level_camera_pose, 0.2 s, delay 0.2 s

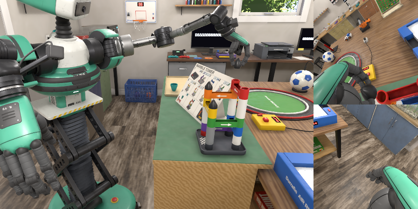R -207 265 352, 15 94 31, 35 24 -91, 96, tips 15 -12 123, 21 106 124, 4 106 125, -13 107 122, -28 104 102. L 356 202 959, 0 100 0, -98 0 -19, 27, tips 15 -25 124, 24 -67 125, 6 -67 125, -10 -43 56, -22 -42 51. Base. Camera 1338, 0 38 92, 100 0 0
R448566338515594531535524409096t500500500i500500500m500500500r500500500l500500500 L589550490500600500402500481027t500500500i500500500m500500500r500500500l500500500 B500500500

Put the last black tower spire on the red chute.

L590560490501600501402501480012t504465486i497517494m499519492
